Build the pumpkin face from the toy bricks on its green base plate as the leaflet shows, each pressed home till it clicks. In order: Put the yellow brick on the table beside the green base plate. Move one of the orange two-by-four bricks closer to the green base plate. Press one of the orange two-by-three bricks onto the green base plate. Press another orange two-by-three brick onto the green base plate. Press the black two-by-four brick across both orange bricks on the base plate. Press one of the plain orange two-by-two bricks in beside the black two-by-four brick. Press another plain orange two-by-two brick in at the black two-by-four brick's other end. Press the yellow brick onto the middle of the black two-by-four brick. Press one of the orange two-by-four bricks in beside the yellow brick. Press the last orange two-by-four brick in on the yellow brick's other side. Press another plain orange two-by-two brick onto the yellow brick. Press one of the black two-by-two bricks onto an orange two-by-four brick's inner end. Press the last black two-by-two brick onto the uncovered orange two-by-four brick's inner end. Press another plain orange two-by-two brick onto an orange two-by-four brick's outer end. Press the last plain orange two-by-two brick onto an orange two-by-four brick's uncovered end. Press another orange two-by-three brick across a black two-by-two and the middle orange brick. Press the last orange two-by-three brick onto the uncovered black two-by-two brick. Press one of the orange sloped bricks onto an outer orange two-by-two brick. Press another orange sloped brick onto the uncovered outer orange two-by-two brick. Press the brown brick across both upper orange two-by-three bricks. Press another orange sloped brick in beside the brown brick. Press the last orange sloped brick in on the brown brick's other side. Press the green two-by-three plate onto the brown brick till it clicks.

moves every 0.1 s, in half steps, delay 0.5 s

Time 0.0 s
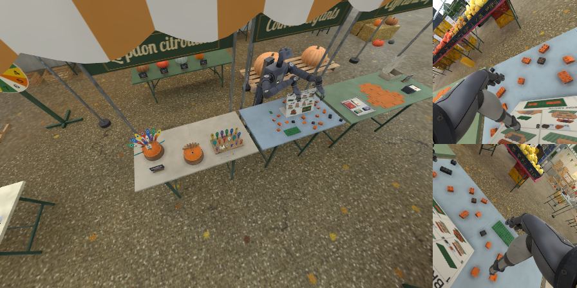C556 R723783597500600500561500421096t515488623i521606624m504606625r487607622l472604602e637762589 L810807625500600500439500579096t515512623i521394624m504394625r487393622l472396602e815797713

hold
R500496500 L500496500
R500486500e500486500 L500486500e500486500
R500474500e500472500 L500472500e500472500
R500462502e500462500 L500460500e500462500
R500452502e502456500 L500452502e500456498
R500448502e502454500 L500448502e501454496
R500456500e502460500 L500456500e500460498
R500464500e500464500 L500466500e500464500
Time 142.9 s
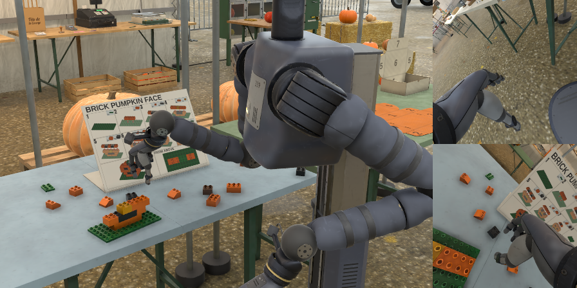C520 R443657622501600500430501571032t515514624i516579625m506543573r490540563l479539556e531639628 L517682472506600503597494525096t515512623i521394624m504394625r487393622l472396602e613609487

R572510615502482501500
R580510611499482502500
R587510604499480502500e576444498
R596510597502480501500e561478466
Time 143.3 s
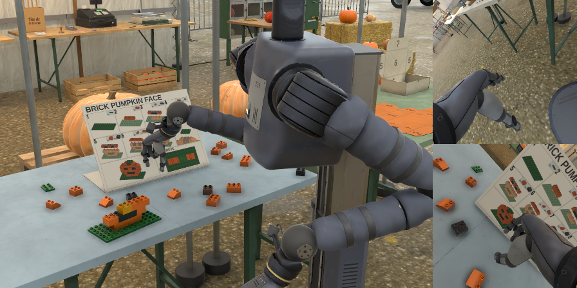C520 R451659650501600500421501561032t515514624i516579625m506544574r490541566l479539559e549627641 L517682472506600503597494525096t515512623i521394624m504394625r487393622l472396602e613609487

R606508587502482501500e545510443
R612510577500482500500e534514446
R617510570500482500500e525512454
R620510565500482500500e515514462
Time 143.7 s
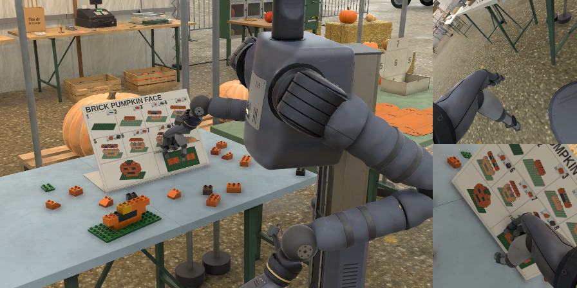C520 R468661674501600500413501549032t515514624i516579625m506544574r490541566l479539559e567613645 L517682472506600503597494525096t515512623i521394624m504394625r487393622l472396602e613609487

R621512556500482500500e517504475
R619514545501484498500e519490486
R610512537501488498500e508500488
R594512529500490500500e500504493
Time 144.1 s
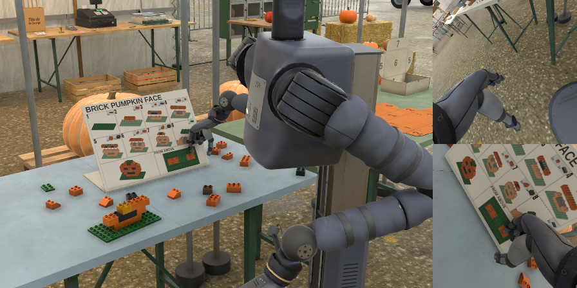C520 R488663690500600500408500539032t515514624i516579625m506544574r490541566l479539559e574614636 L517682472506600503597494525096t515512623i521394624m504394625r487393622l472396602e613609487

R569518522500492500500e499502497
R548522515
R523516508
hold
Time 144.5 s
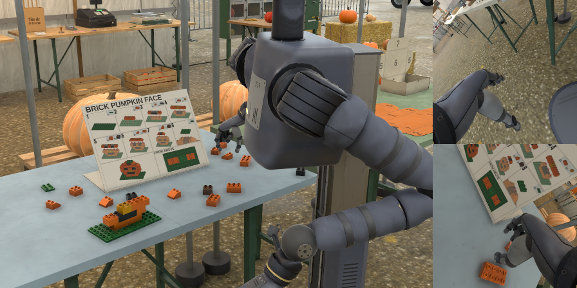C520 R516665702500600500404500528032t515514624i516579625m506544574r490541566l479539559e578615630 L517682472506600503597494525096t515512623i521394624m504394625r487393622l472396602e613609487

hold
hold
R501514496t500504500i499497500
R502528494t500505500i499496500
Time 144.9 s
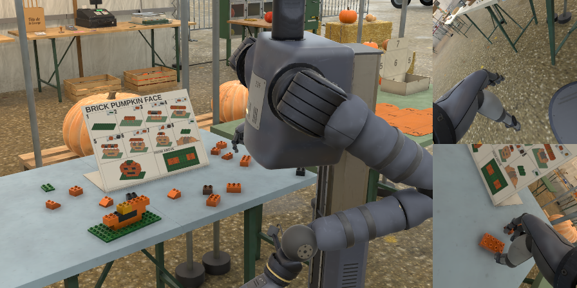C520 R527669706499600500403499524032t515514624i516579625m506544574r490541566l479539559e578615629 L517682472506600503597494525096t515512623i521394624m504394625r487393622l472396602e613609487

R501532496t500505500i500496500
R498526499500498500500t500504500i500496500
R498516499t500503500i500496500
R500506500t500503500
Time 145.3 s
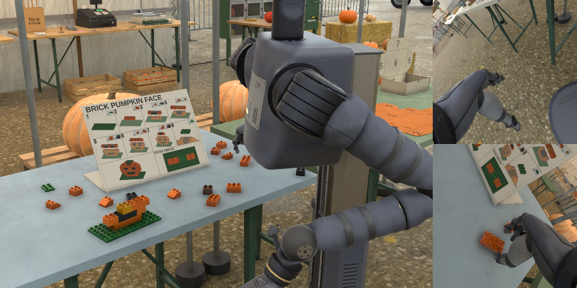C520 R527669706500600500403500524032t515514624i516579625m506544574r490541566l479539559e578615629 L517682472506600503597494525096t515512623i521394624m504394625r487393622l472396602e613609487

R500502500t500503500i500496500
Rt500503500
R500500500t500503500i500497500
Rt500503500i500497500
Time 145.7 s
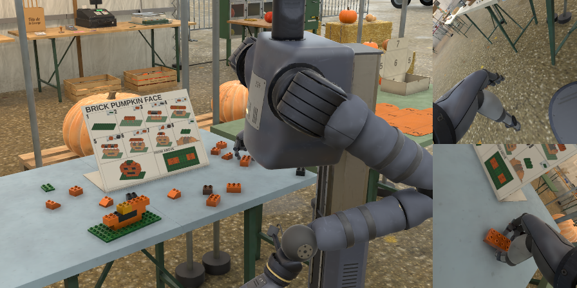C520 R527676705500600500403500523023t515520624i515573625m506544574r490541566l479539559e576617629 L517682472506600503597494525096t515512623i521394624m504394625r487393622l472396602e613609487

Rt500504500i500497500
R500494500t499500500i500500501
R496470495500502500500t501513497i502487497m500500499r500500499l500501499
R486448486t502526492i504474491m500500497r500500497l500500498
R462448456500506500500t504534486i505466485l501500497
R437464422500510500500i505468485m500500497r500500497l501500497
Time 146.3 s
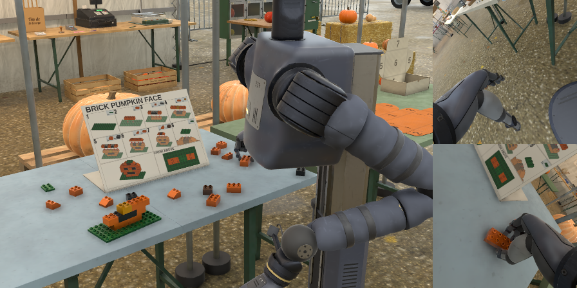C520 R527676705500600500403500524017t515525624i515569625m506544574r490541566l479539559e576617629 L517682472506600503597494525096t515512623i521394624m504394625r487393622l472396602e613609487

R420478399500512500500t505535486i505466485m500500497r500500497
R413484392500514500500m500500497l500500498
R412486391500516500500m500500497r500500497l500500498e489534437
R410486393499516502500e477542441
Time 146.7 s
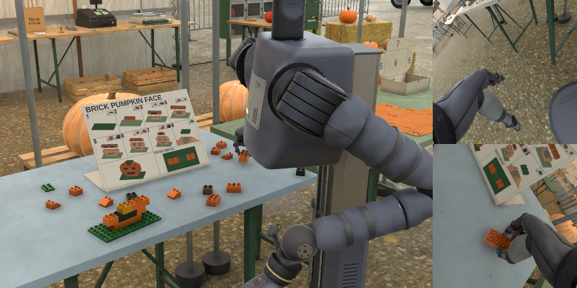C520 R525669703500600500403500525014t515526624i516567625m507544572r490541564l479539558e578616628 L517682472506600503597494525096t515512623i521394624m504394625r487393622l472396602e613609487

R410484393499516502500m500500497r500501497l500501498e483528457
R410486390498516499500e493510481
R412486391500518500500m500500497r500501498e489508498
R410486393499518502500m500501498r500501498l500501499e480516513
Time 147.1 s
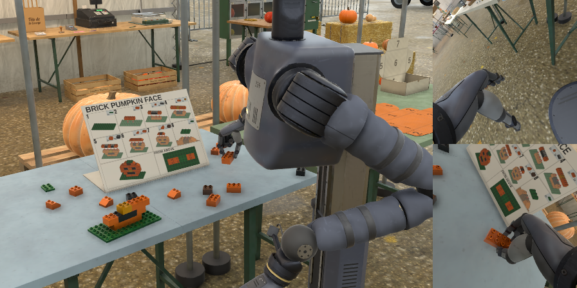C520 R506664679501600501407500535013t516527624i515567625m507544568r490540560l479539554e581621612 L517682472506600503597494525096t515512623i521394624m504394625r487393622l472396602e613609487

R410486393499518502500e464524529
R410486393500518500500e444532545
R410486393500520500500e420540555
R412484394500520500500e395546553
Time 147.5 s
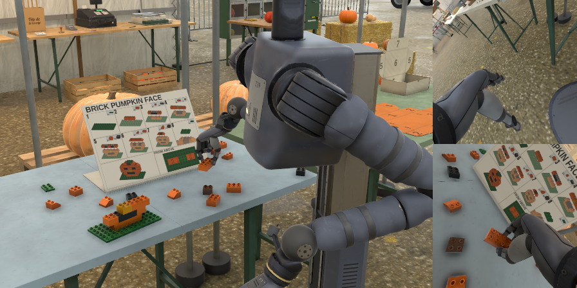C520 R490661658501600500411501545014t516527624i515567625m507544565r490541558l479540552e578624607 L517682472506600503597494525096t515512623i521394624m504394625r487393622l472396602e613609487

R413486392498518499500e372550537
R412488391498516499500e357554499
R410490390500516500500e353550465
R411492388500516500500e355536454
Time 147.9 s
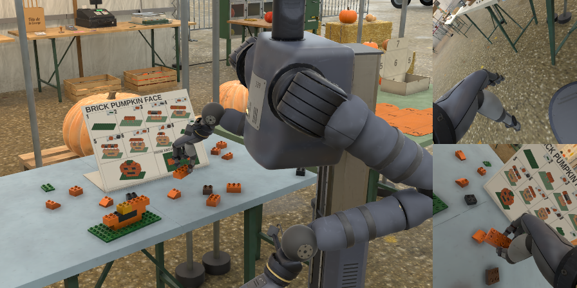C520 R471658635500600501417500556014t516527624i515567625m507545563r490542556l478541551e571629612 L517682472506600503597494525096t515512623i521394624m504394625r487393622l472396602e613609487

R413496389498514499500e368522439
R415500396497512501500e386512422
R423500406499510502500
R436502419500508500500
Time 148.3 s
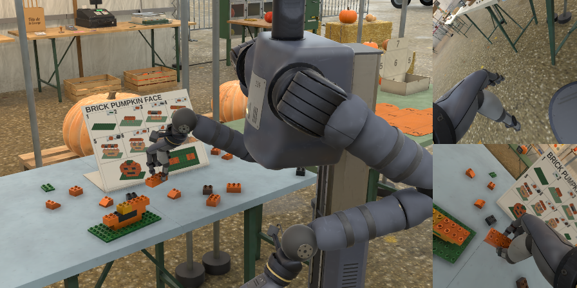C520 R450655609500600501427500568014t516527624i515567625m507545563r490542556l478541551e537642615 L517682472506600503597494525096t515512623i521394624m504394625r487393622l472396602e613609487

R452510439500506500500
R467516459t503535486m500500499r499501499l500501499
R483512479
hold
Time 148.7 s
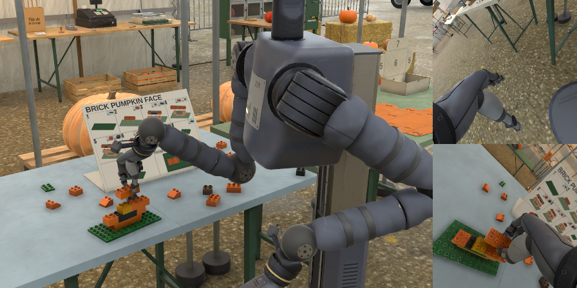C520 R434655589500600500433500575014t516527624i515567625m507545563r490542556l478541551e517645605 L517682472506600503597494525096t515512623i521394624m504394625r487393622l472396602e613609487

hold
hold
R504502498495494504500
R508504496492488509500
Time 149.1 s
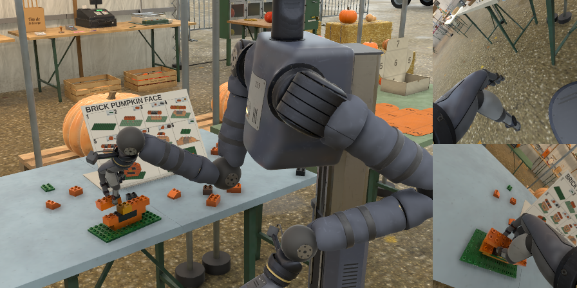C520 R425657578500600501436500577014t515527624i515567625m507545563r490542556l478542551e505644593 L517682472506600503597494525096t515512623i521394624m504394625r487393622l472396602e613609487

R512504496491486511500
R509504497491488511500
R507502497496492507500
hold
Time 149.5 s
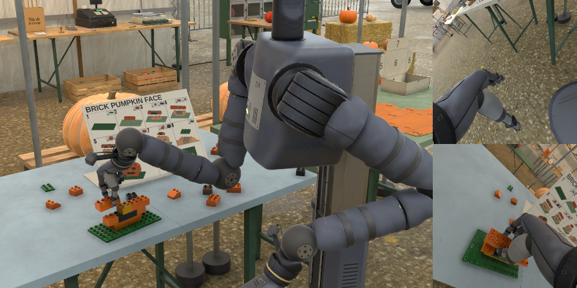C520 R425657577499600499435500576014t515527624i515567625m507545563r489543555l478542550e506645593 L517682472506600503597494525096t515512623i521394624m504394625r487393622l472396602e613609487

R498500499
hold
hold
R500504500
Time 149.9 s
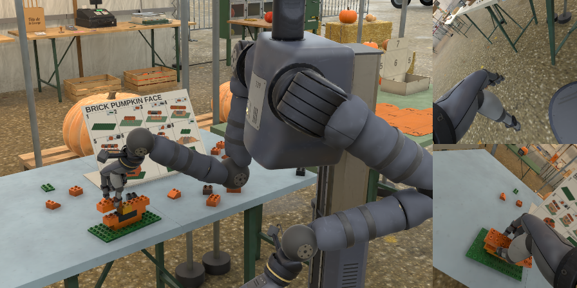C520 R427658576493600494429500570014t515527624i515567625m507545563r489543555l478542550e511646595 L517682472506600503597494525096t515512623i521394624m504394625r487393622l472396602e613609487

R498510499
R498518499e500498514
R500522500e499498523
R501522503e499498523
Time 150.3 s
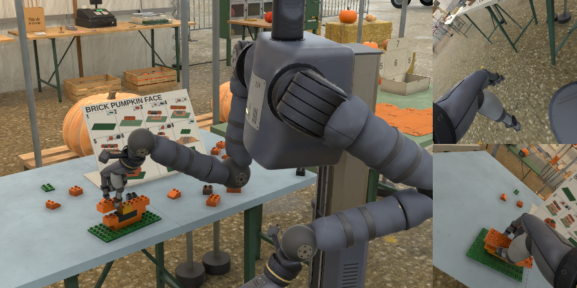C520 R427658576493600494428499570014t515527624i515567625m507545563r489543555l478542550e512646596 L517682472506600503597494525096t515512623i521394624m504394625r487393622l472396602e613609487

R502516501e498498521
R502510501e494498520
R500510500e494498520
R500516500e495498518
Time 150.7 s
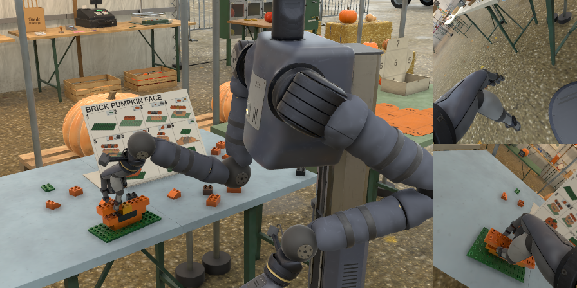C520 R426661576493600494429499570014t515527624i515567625m507545563r489543555l478542550e512646597 L517682472506600503597494525096t515512623i521394624m504394625r487393622l472396602e613609487

R500522500e497496519
R500528500e498496518
R499528502e498498518
R500526500e501500510
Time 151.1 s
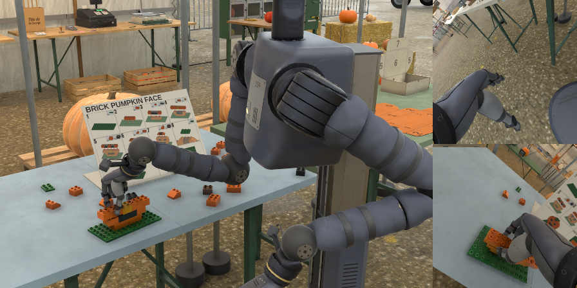C520 R426664576493600494429499570014t515527624i515567625m507545563r489543555l478542550e512645602 L517682472506600503597494525096t515512623i521394624m504394625r487393622l472396602e613609487

R500524500e501500506
R499516502e497498508
R500508500e492496512
R500508500
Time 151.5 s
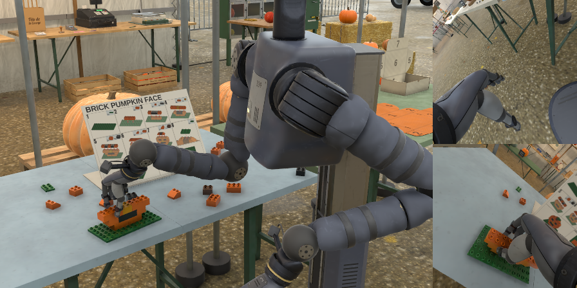C520 R426665576491599494429498570014t515527624i515567625m507545563r489543555l478542550e510644607 L517682472505600503597494525096t515512623i521394624m504394625r487393622l472396602e613609487

hold
hold
R500504500t503527490i505474490
R500500500t501509498i502491498
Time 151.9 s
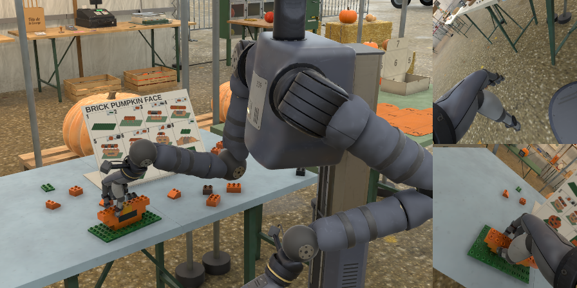C520 R426665576492599494429499570014t515527624i515567625m507545563r489543555l478542550e510644608 L517682472505600503597494525096t515512623i521394624m504394625r487393622l472396602e613609487

R500500500t500499500i499500500
R500494500t499498500i498502500
R498476503t499497500i499503500
R493458510t500497500i500504500
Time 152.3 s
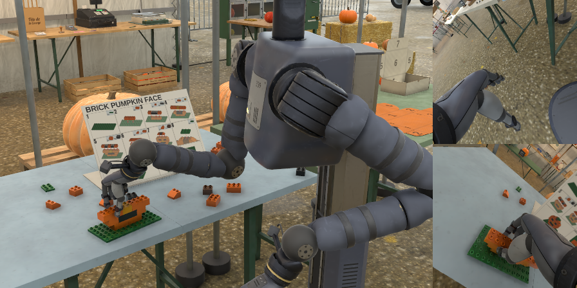C520 R426665576492599494429499570014t515527624i515567625m507545563r489543555l478542550e509644609 L517682472506600503597494525096t515512623i521394624m504394625r487393622l472396602e613609487

R474460536501498498500t500489500i500511500m500499505r500499504l501498504
R454472566502496497500t500491500i500508500m500498507l500499503
R440492587502494497500i500505500m500499509r500498507l501498505e469480551
R432508599502492497500r500499503e471476558
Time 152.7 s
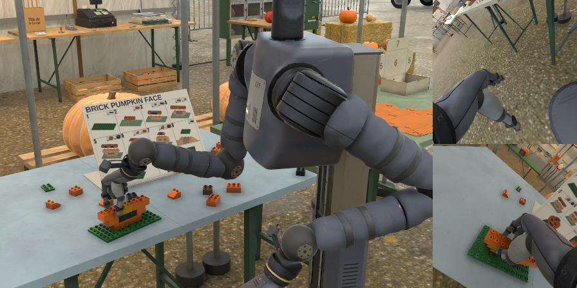C520 R426663576493600494428499570019t515523624i515569625m507545563r489543555l478542550e508644608 L517682472506600503597494525096t515512623i521394624m504394625r487393622l472396602e613609487

R430518602504492498500m499501504r500500502l500500502e474476554
R431520601504494498500r500500502l500500502e473474547
R431522601504494498500
R429522599504492498500t500501500m500500501r500500502
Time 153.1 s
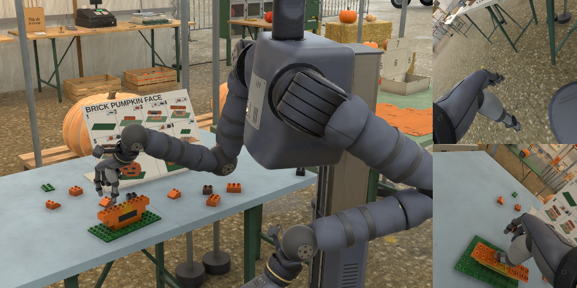C520 R418657588495600495427500568031t515514624i515579625m507543570r490541560l478540554e502641614 L517682472506600503597494525096t515512623i521394624m504394625r487393622l472396602e613609487

R433522597504492498500r500500502l501500502
R436520592504494498500
R443518582503496499500
R452518569503496499500r500500501
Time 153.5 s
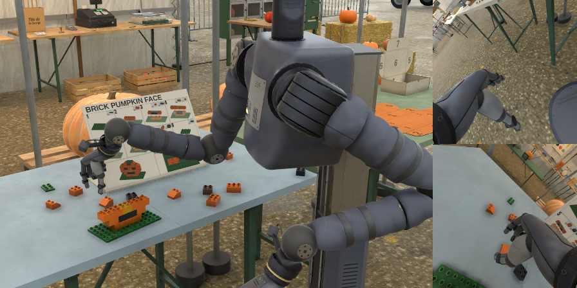C520 R405661607497600497424500565033t515514624i515579625m506544573r490541563l478540557e497637623 L517682472506600503597494525096t515512623i521394624m504394625r487393622l472396602e613609487

R465522549
R476524532
R489518517
hold
